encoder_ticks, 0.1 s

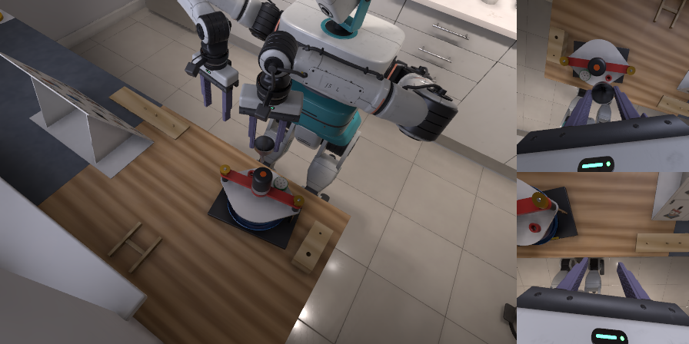R joints 134 52 -113 123 -62 87 74, 349 -210 997, 0 0 -100, -16 -99 0, 70. L joints 117 10 -89 80 116 -101 -82, 427 2 1069, -1 0 -100, 43 -90 -1, 51. Torso joints 299. Base. Camera 841 196 1647, -49 -23 -84, -54 83 8
3571,2635,759,3443,1346,3039,2889,70,3383,2165,1040,2961,3369,903,1120,51,299,0,0,2048

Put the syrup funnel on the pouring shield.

3572,2635,760,3444,1347,3039,2890,70,3353,2142,1022,2948,3340,939,1106,41,299,0,0,2048
